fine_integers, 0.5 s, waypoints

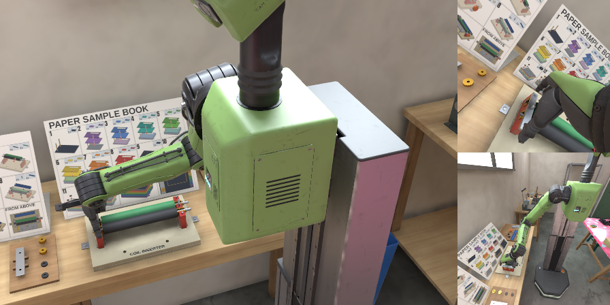R 336 -474 86, -3 -1 -100, 0 -100 1, 67, tips 15 -9 124, 15 103 124, 6 43 74, -10 40 66. Base. Camera 304 626 1052, -25 -77 -58, -95 32 -1
33644,-47431,8608,31294,-21,-496,6734,1452,-916,12392,1465,10324,12420,616,4314,7401,-976,4049,6559,0,0,0

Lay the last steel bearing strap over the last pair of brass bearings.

31924,-49880,13286,29245,5468,-1343,6771,1459,-914,12415,1471,10345,12414,618,4321,7336,-978,4048,6569,-16,0,-3
